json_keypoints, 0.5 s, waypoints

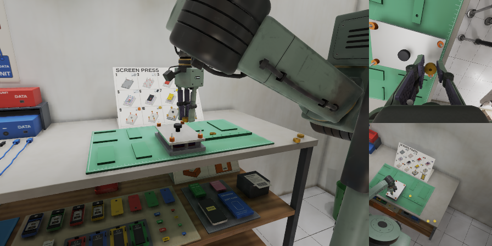R 548 235 127, 0 0 -100, -96 -27 0, 25. Base. Camera -40 462 284, 90 -33 -28, -34 -94 1
{"arm": {"points": [547.2, 235.4, 246.7, 569.3, 241.3, 126.8, 526.0, 229.2, 126.6]}, "base": [0.0, 0.0, 0.000]}

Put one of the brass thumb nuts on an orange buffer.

{"arm": {"points": [536.5, 288.6, 244.7, 546.7, 304.6, 124.8, 527.2, 274.0, 124.5]}, "base": [0.1, 0.0, 0.000]}
